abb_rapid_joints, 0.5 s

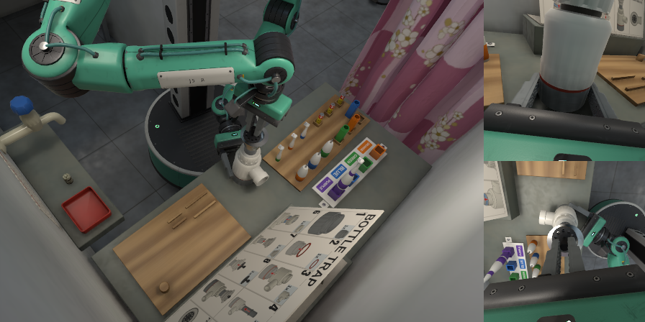R joints 64 41 -70 108 72 -99 127, 547 -186 1052, 0 -2 -100, -91 -42 1, 12. L joints 12 -8 -63 62 -91 -47 108, 538 -175 820, 97 -24 -9, -24 -97 1, 71. Torso joints 787. Base. Camera 887 -514 1696, -37 34 -86, 52 85 11
T_ROB_R: MoveAbsJ [64.1,40.8,-69.7,108.0,71.6,-99.0,127.3], vmax, fine, tool0;
T_ROB_R: g_MoveTo 11.6;
T_ROB_L: MoveAbsJ [11.9,-7.6,-62.7,61.6,-90.8,-47.1,107.8], vmax, fine, tool0;
T_ROB_L: g_MoveTo 70.8;
Set_torso [786.5];
Set_base [0.0,0.0,0.0];

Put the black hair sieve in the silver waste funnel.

T_ROB_R: MoveAbsJ [62.4,39.6,-70.8,107.8,69.4,-97.7,128.2], vmax, fine, tool0;
T_ROB_R: g_MoveTo 8.8;
T_ROB_L: MoveAbsJ [11.9,-7.6,-62.7,61.6,-90.8,-47.1,108.0], vmax, fine, tool0;
T_ROB_L: g_MoveTo 64.8;
Set_base [0.1,0.0,0.0];
